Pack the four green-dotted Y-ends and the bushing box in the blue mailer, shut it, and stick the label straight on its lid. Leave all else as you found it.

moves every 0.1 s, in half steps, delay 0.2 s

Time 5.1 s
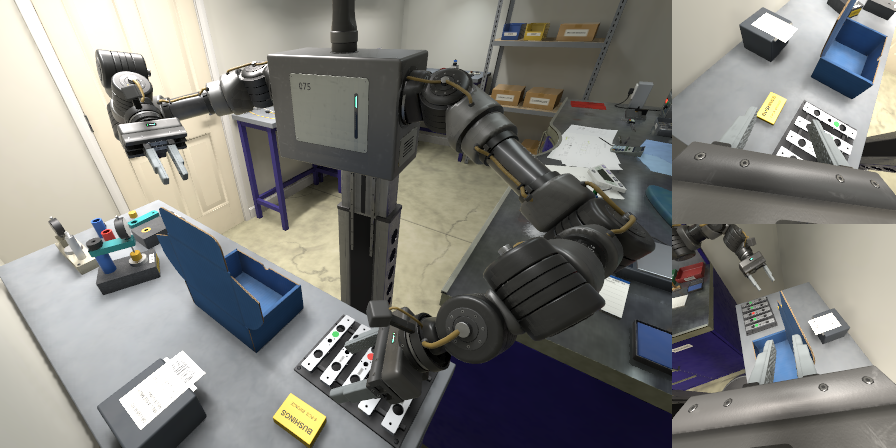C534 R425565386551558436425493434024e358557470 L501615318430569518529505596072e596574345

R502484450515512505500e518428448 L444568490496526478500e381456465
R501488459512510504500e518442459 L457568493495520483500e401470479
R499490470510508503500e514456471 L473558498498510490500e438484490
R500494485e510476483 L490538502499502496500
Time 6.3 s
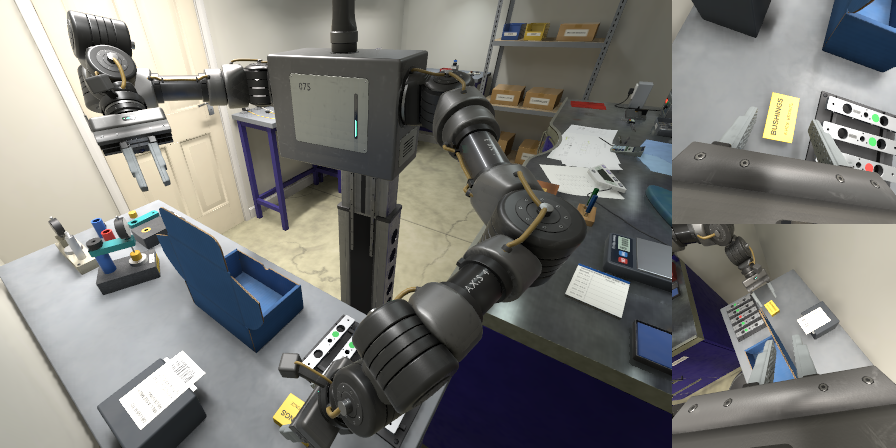C534 R425560370540571442418500443024e362535453 L485636316451582530552500585072e565564335

L491546506
L491542504
L491536506
L493528505
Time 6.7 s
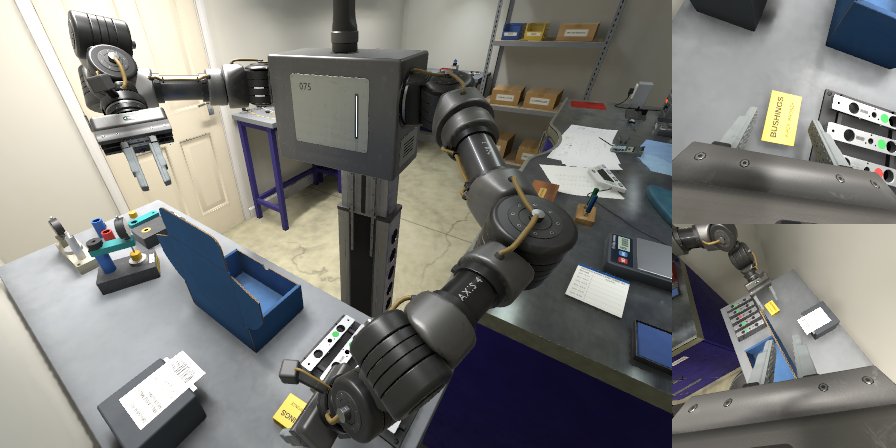C534 R425560370540571442418500443024e362535453 L484641316451582530552500585072e563567335

L498518505
hold
L500500500
L499498498500500500473
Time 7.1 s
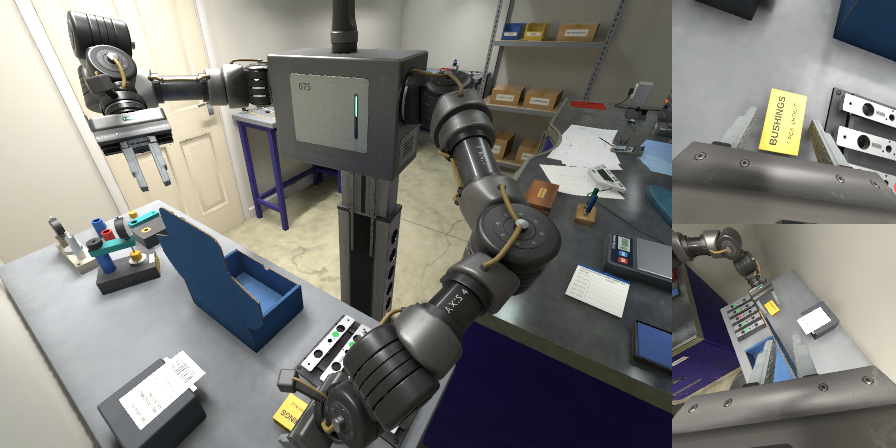C534 R425560370540571442418500443024e362535453 L483647317451582530552500585072e560570336

hold
hold
hold
hold
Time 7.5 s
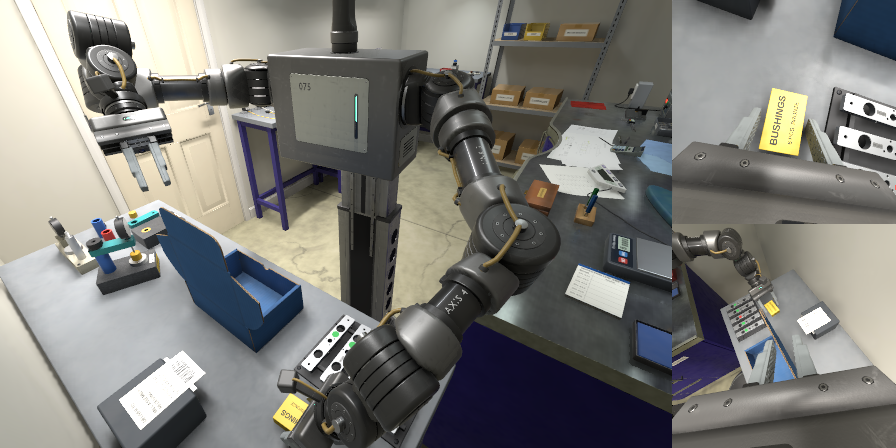C534 R425560370540571442418500443024e362535453 L483647317451582530552500585055e560570336

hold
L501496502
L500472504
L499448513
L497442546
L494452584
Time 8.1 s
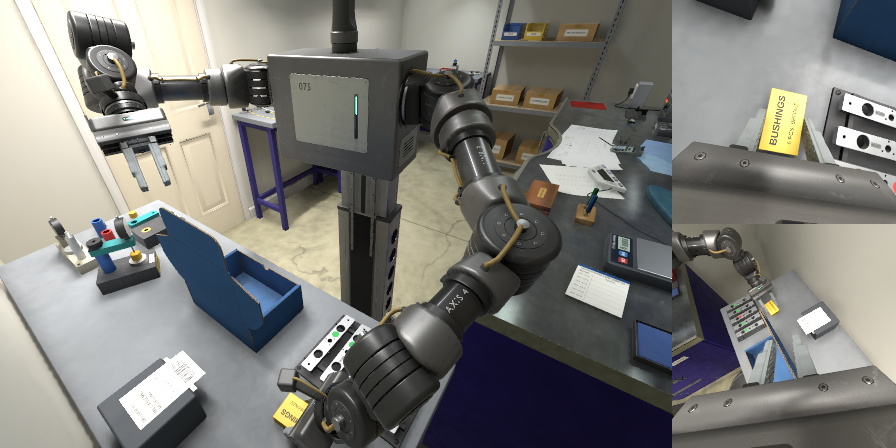C534 R425560370540571442418500443024e362535453 L483646317451582530552500585049e561570336

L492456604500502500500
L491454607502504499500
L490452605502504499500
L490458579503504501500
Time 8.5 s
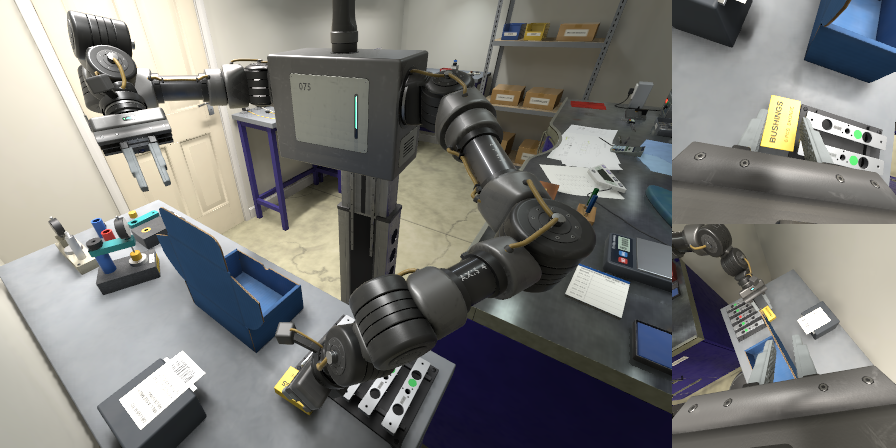C534 R425560370540571442418500443024e362535453 L482635331451582529552501585045e571568336

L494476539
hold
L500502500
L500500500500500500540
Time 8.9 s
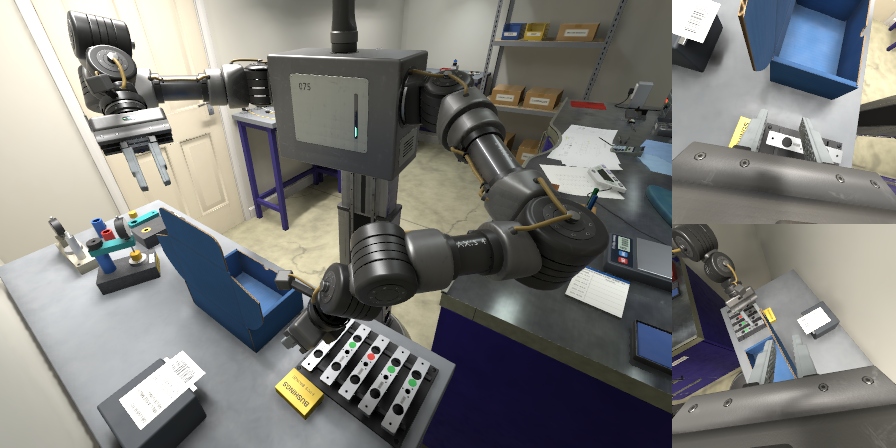C534 R425560370540571442418500443024e362535453 L480628346452582531554500584045e574568336

L501500497500492500540
L500498494500482500540
L501500491500470500532
L501500487500464500500
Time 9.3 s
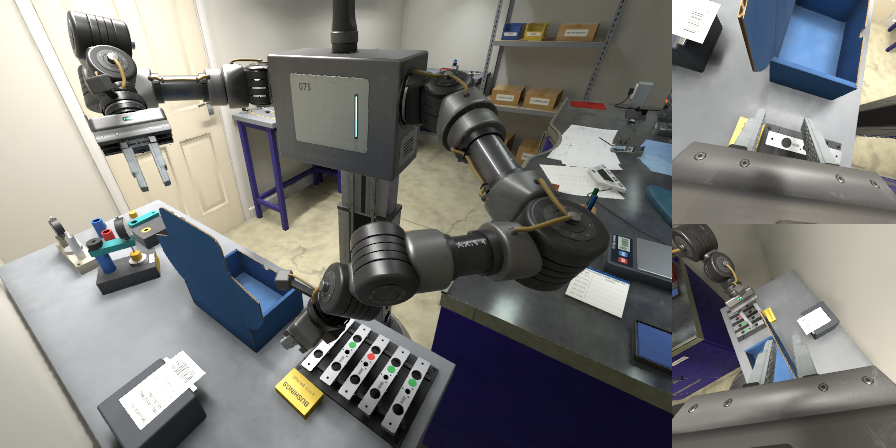C534 R425560370540571442418500443024e362535453 L480627346451582531554500584051e574568336

L502502484500460500500
L502502484500458500500
L502502484500458500500
L502502484500458500500
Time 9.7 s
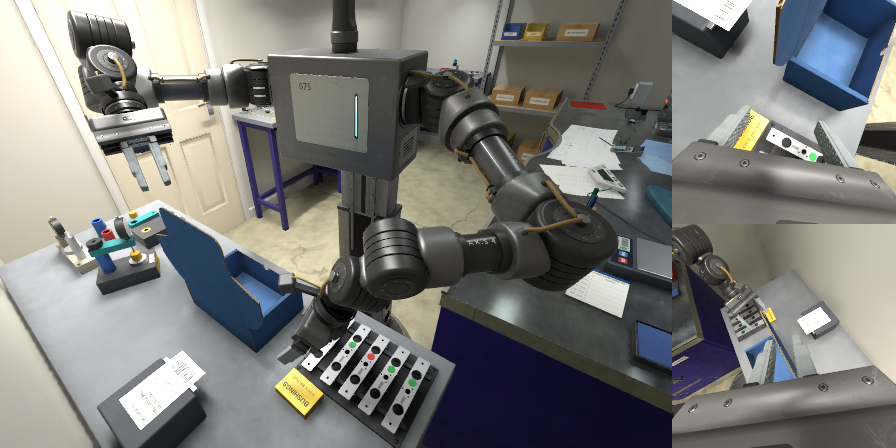C534 R425560370540571442418500443024e362535453 L480627344446582520535500594090e579570338

L502500484500458500500
L504502483500460500500
L504502483500460500500
L504502483498458501500
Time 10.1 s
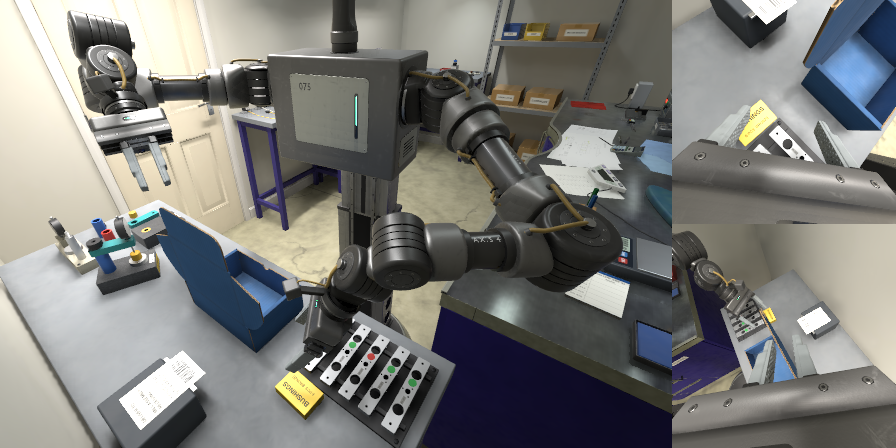C534 R425560370540571442418500443024e362535453 L481628341443582503505500600090e582572339

L505500485498458501500
L505502485500460500500
L505502485500460500500
L507502484499460498500
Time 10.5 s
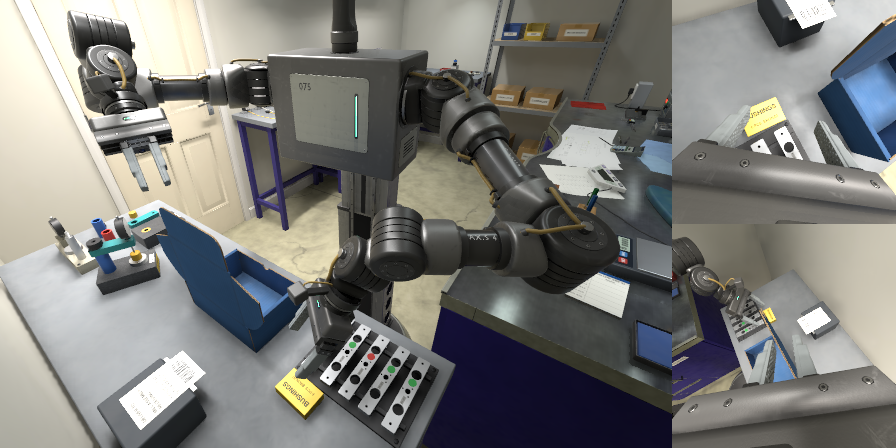C534 R425560370540571442418500443024e362535453 L482628337444582484473500596090e581574340

L507502484499458498500
L505502485500458500500e461484488
L505508485500458500500e457470483
L506514483500460500500e452462482
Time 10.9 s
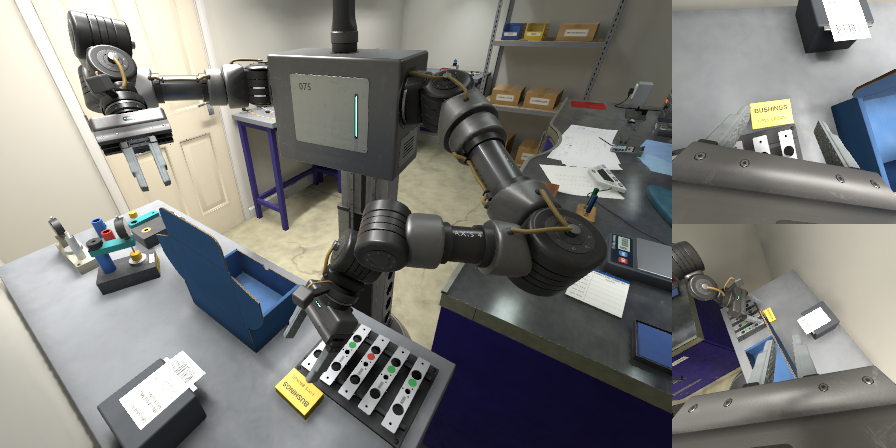C534 R425560370540571442418500443024e362535453 L483629334450582471450500587090e576574339

L504528483500468500500e460482492
L501540487500478500500
L499534492
hold
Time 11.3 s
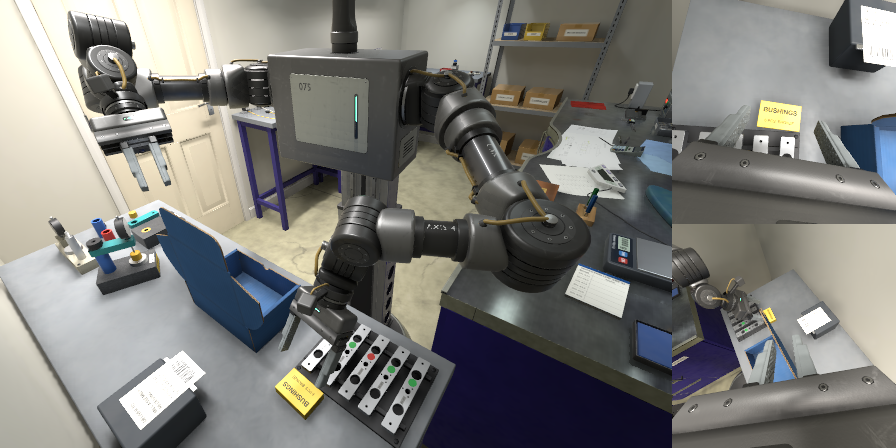C534 R425560370540571442418500443024e362535453 L484632331461582458426500568090e568569336

L502502499499500498500
hold
hold
hold
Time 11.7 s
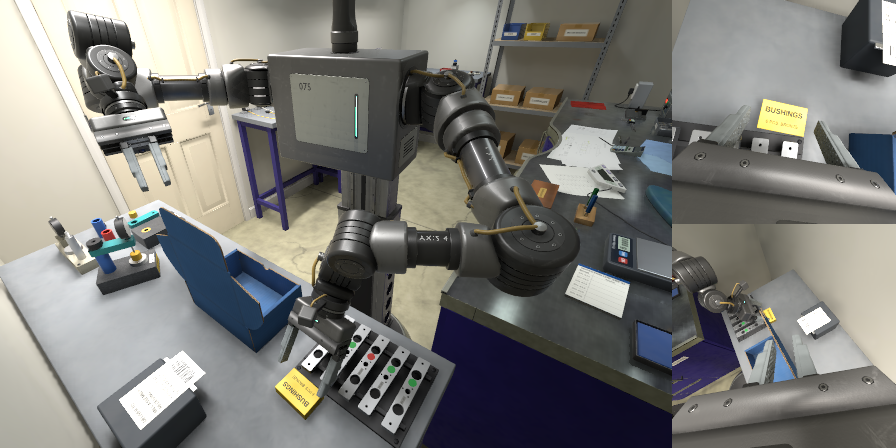C534 R425560370540571442418500443024e362535453 L484636329463582456423500564090e567571337

L497516497
L493534494
L491544495
L491540495
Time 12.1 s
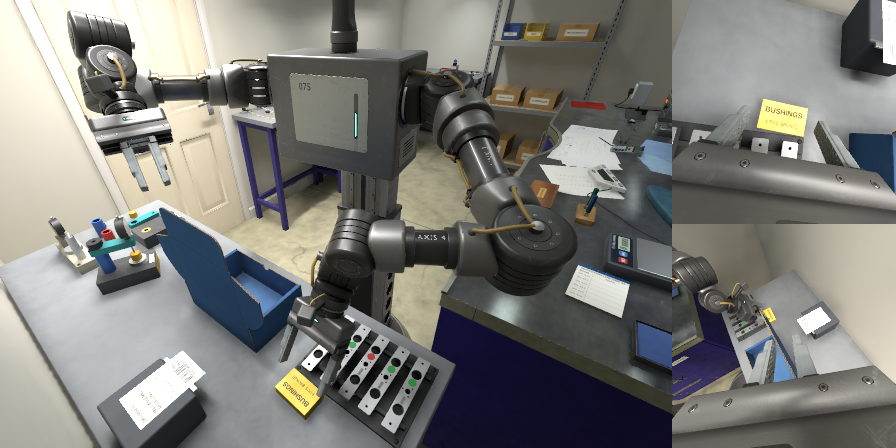C534 R425560370540571442418500443024e362535453 L484636329463582456423500564090e567572337

L493534492
L495528493
L497516497
hold
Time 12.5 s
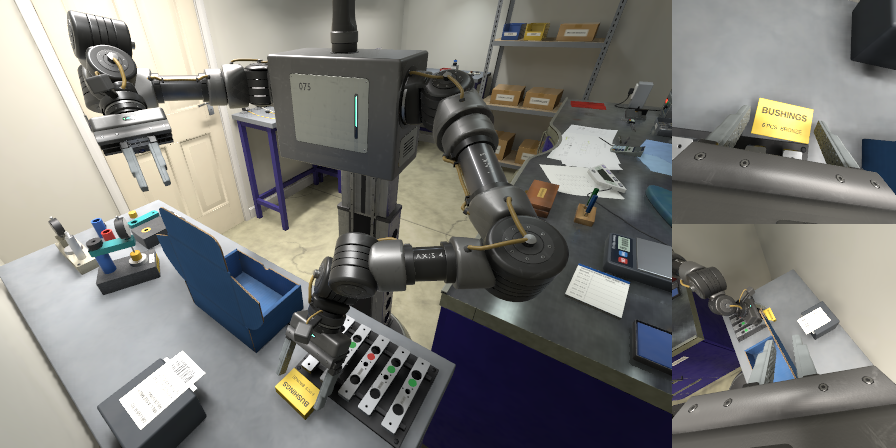C534 R425560370540571442418500443024e362535453 L482645328464582456423500564090e567577339

hold
L500498500501502502485
hold
L500500500500500500500
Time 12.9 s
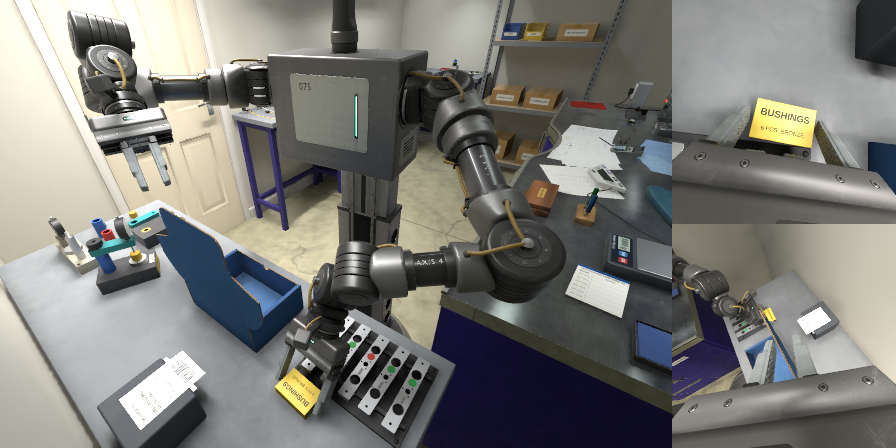C534 R425560370540571442418500443024e362535453 L481647327464582456423500564090e567578339

L500500500
hold
hold
L499472503
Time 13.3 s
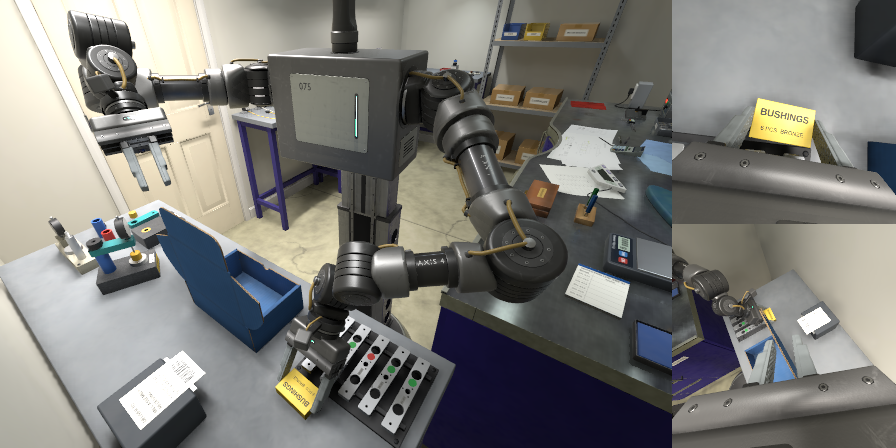C534 R425560370540571442418500443024e362535453 L481647327463582456424500564079e568578339

L496446506500504500500
L487436522500518500500
L482448541500530500500
L486454553500538500500
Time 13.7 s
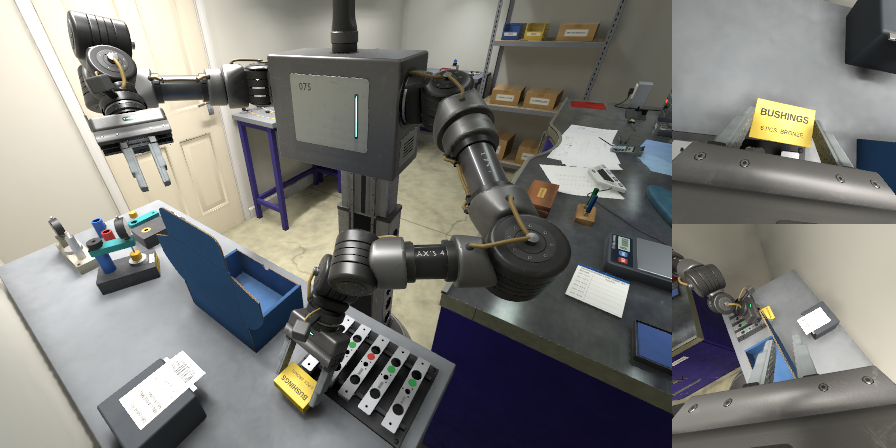C534 R425560370540571442418500443024e362535453 L481641328462582457425500566079e567576338

L496454555500540500500
L504454554500542500500
L505454556501542502500
L500458556501540502500
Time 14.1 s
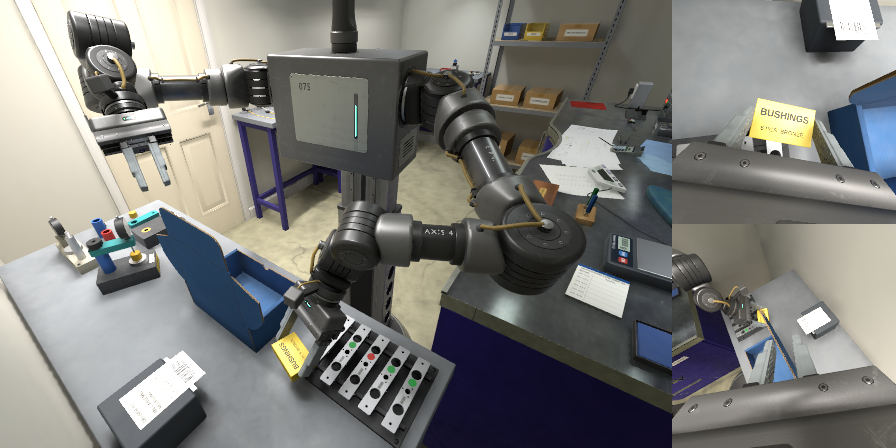C534 R425560370540571442418500443024e362535453 L479631339452582468445500583079e569571337

L492462555500540500500
L481470555500542500500
L470478555500542500500
L461484554500540500500
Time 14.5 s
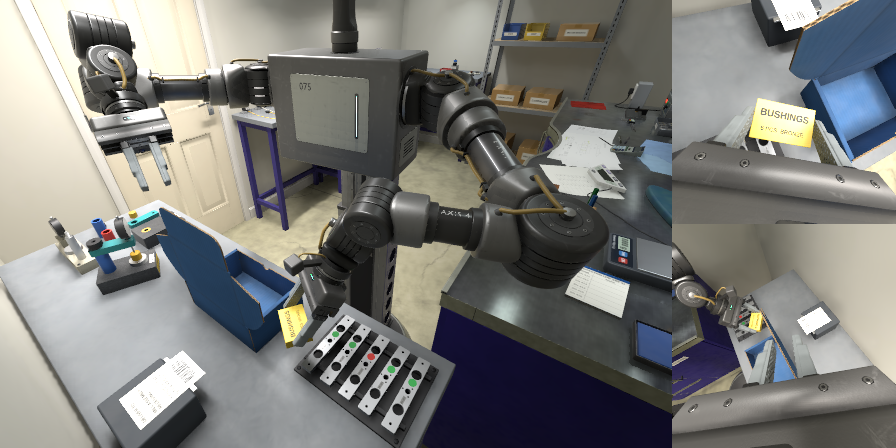C534 R425560370540571442418500443024e362535453 L479624348446582481467500594079e573566336

L456488552500540500500e459494495
L452492553500542500500e454498497
L450496552500542500500e448500499
L445498552501540502500e442502501
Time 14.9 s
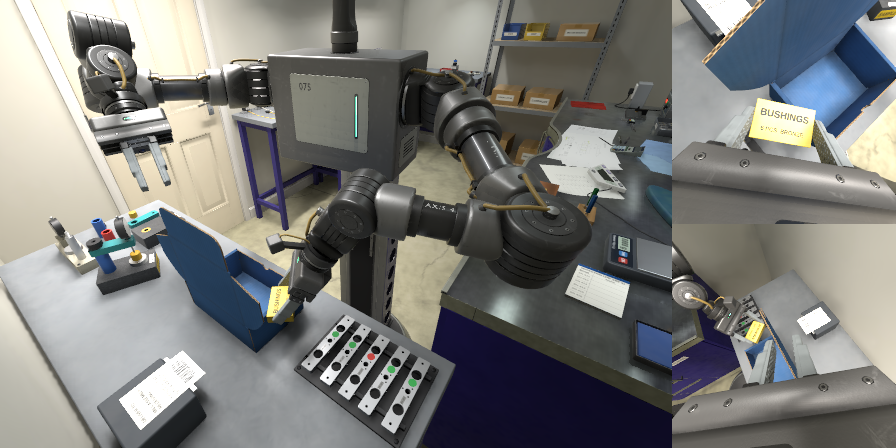C534 R425560370540571442418500443024e362535453 L470621360443582499499500600079e567565335

L443502552501540502500e437504503
L441504551500540500500
L439504552500540500500
L436504551500540500500
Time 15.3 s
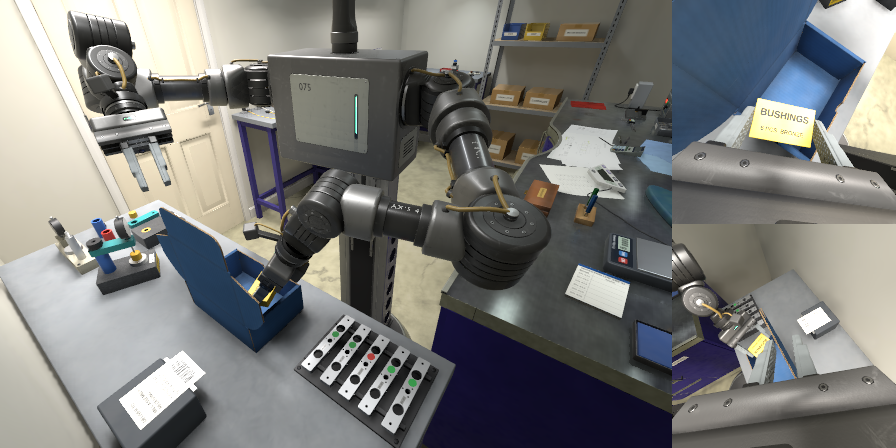C534 R425560370540571442418500443024e362535453 L461621370444582514525500597079e555566335

L439506548500538500500
L449506539500532500500
L464504529500522500500
L482502516501512502500
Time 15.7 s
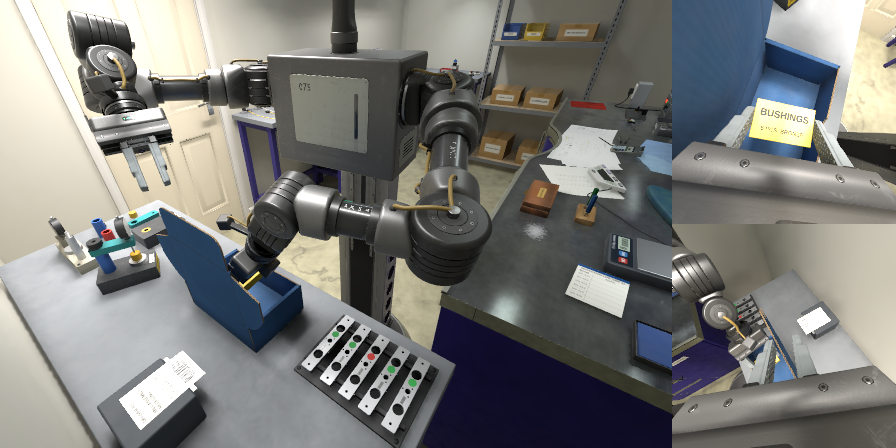C534 R425560370540571442418500443024e362535453 L446622381452582531553500585079e539566337

L495500504
hold
L502498499
hold
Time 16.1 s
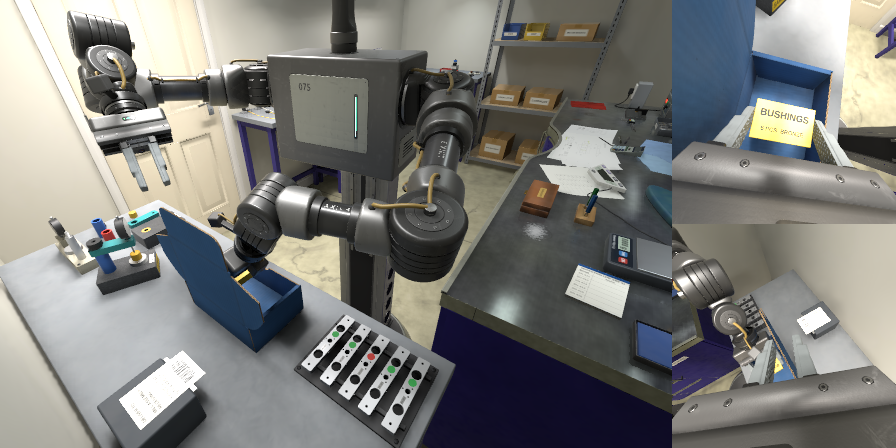C534 R425560370540571442418500443024e362535453 L443623384454582535560500580079e533566339

L500512500
L500536500
L500566500
L500586500
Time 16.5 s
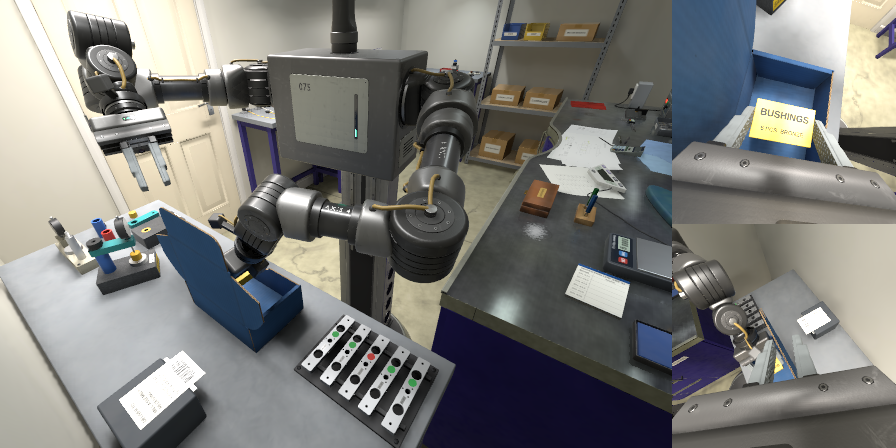C534 R425560370540571442418500443024e362535453 L443624384454582534560500580079e533566339

L500584500
L501564502
L501542502
L501528502
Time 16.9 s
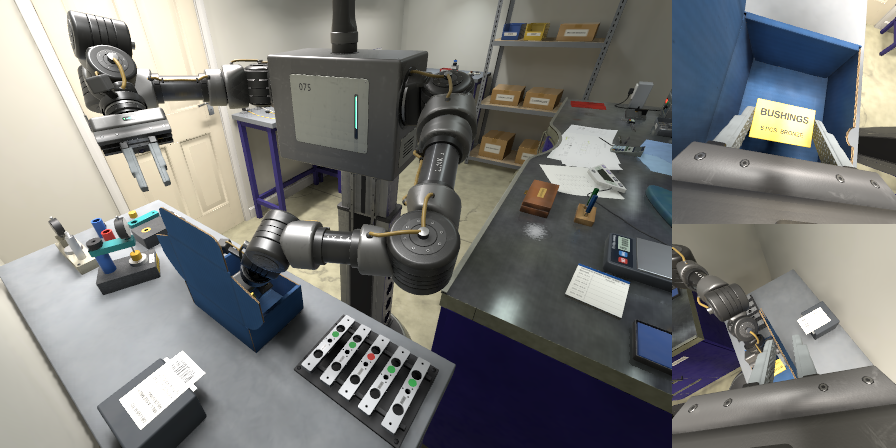C534 R425560370540571442418500443024e362535453 L443639384454582535560500580079e533576342

L500518500499500498512
L500508500
hold
hold
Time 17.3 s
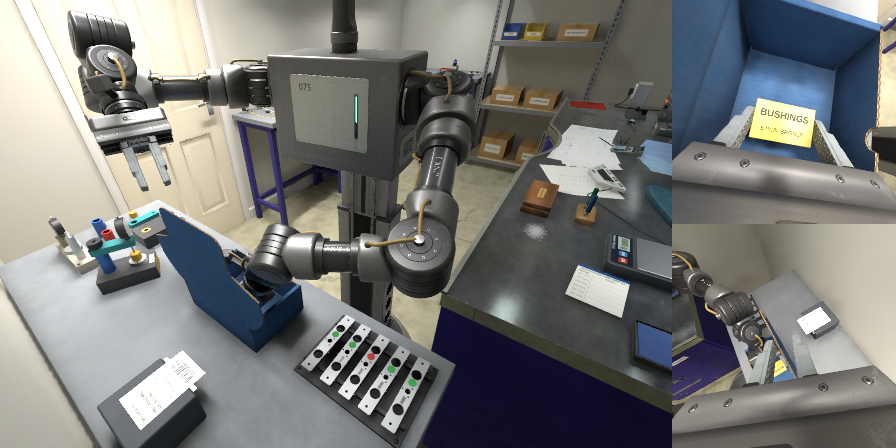C534 R425560370540571442418500443024e362535453 L443646384454582534560500580079e533580344

L502500499
hold
L504486499
L506460498
L509428494
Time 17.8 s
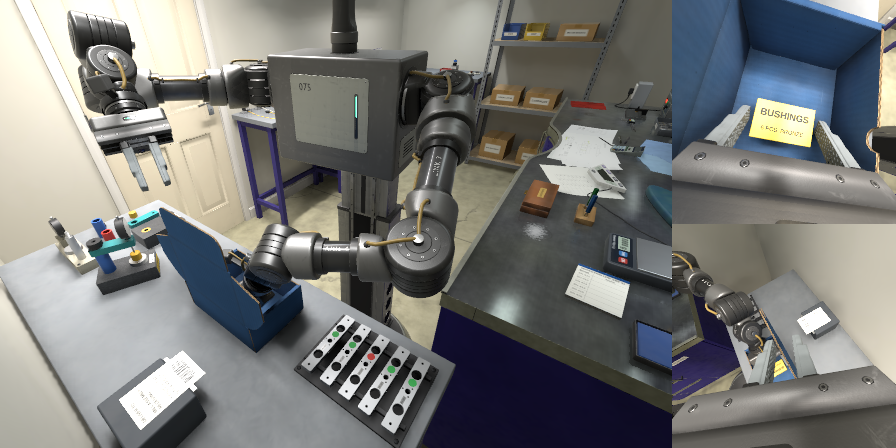C534 R425560370540571442418500443024e362535453 L443646384454582534560500580091e533580344

L515406494500498500500
L528398483500492500460
L548408468500482500460
L563430454500472500460
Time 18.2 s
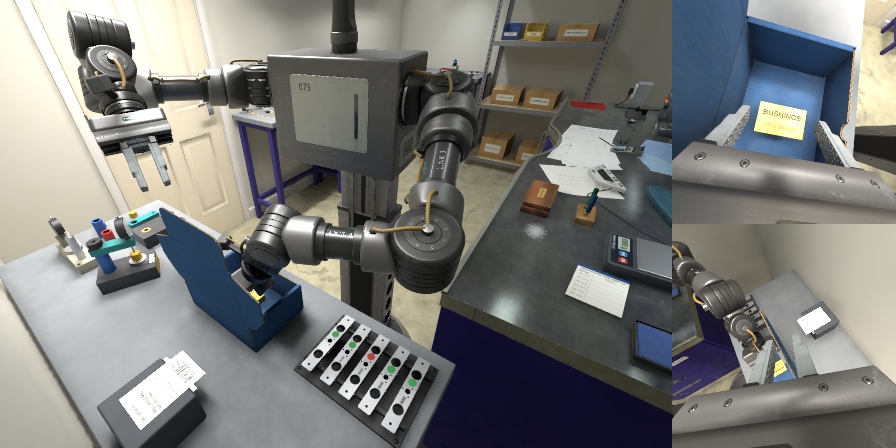C534 R425560370540571442418500443024e362535453 L444636383454582534559500580091e535573341

L572458444502464499500
L575480440501462497460
L575488440501460497472
L574488443501460497500
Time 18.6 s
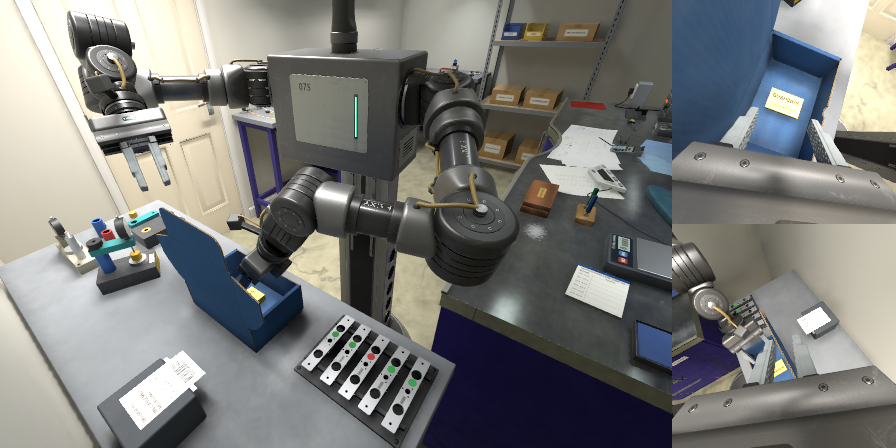C534 R425560370540571442418500443024e362535453 L456619374449582525544500590062e548564335

L576490442501460497500
L576490442499462498500
L577490440499462498500
L577490440499460498500
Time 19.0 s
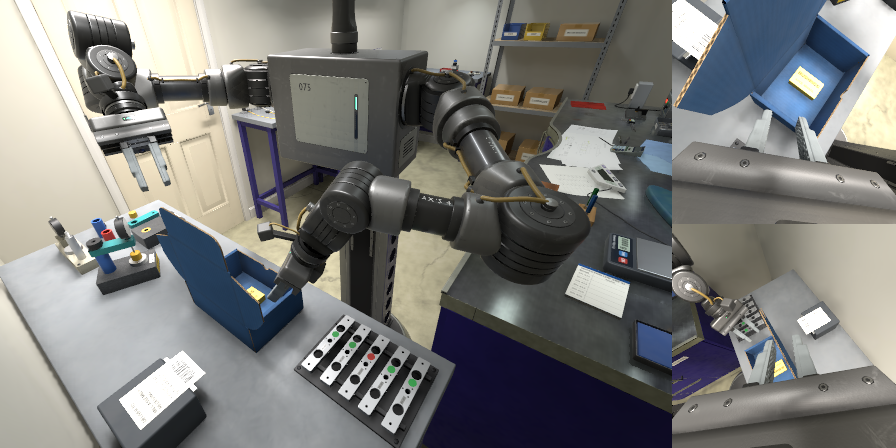C534 R425560370540571442418500443024e362535453 L471617362445583511517499599034e567562334

L577490440499460498500e580472512
L578488441499460498500e577474515
L580488441501460497500e574476518
L578490441502460499500e569480522
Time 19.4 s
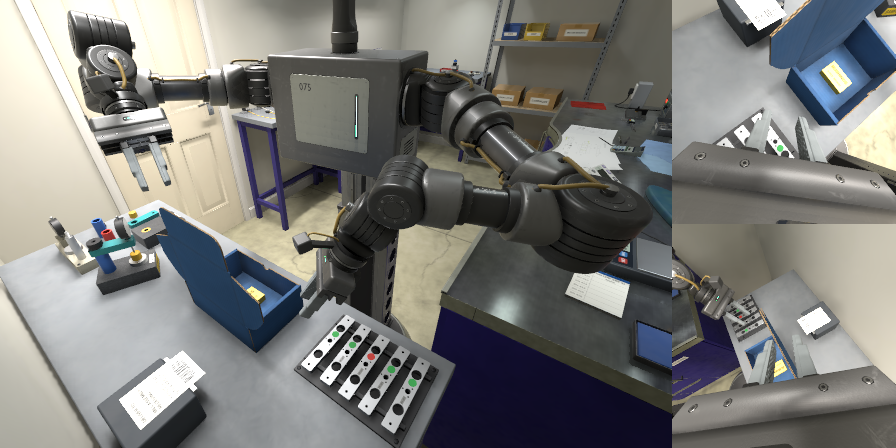C534 R425560370540571442418500443024e362535453 L487615350445583495489499599034e583558336

L578490441499462498500
L580490441499462498500
L580488441499460498500
L580488441499460498500
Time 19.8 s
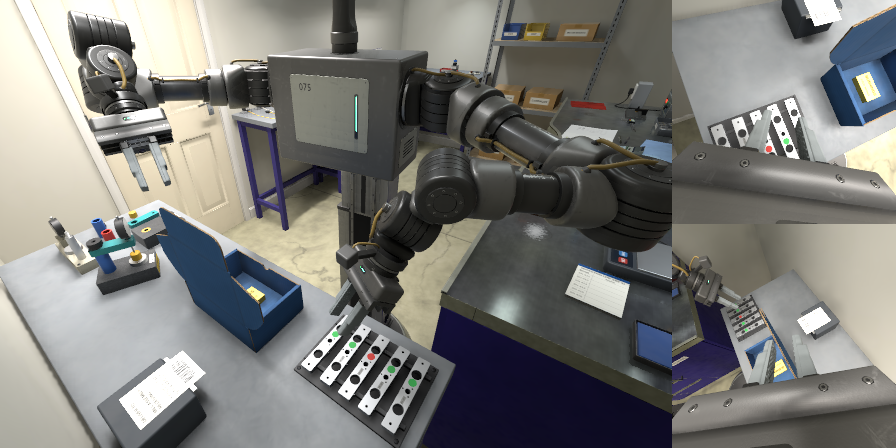C534 R425560370540571442418500443024e362535453 L503612338449584480462499593034e598554340

L580488441499460498500
L579490443501460497500
L579490443501460497500
L571490451499466498500
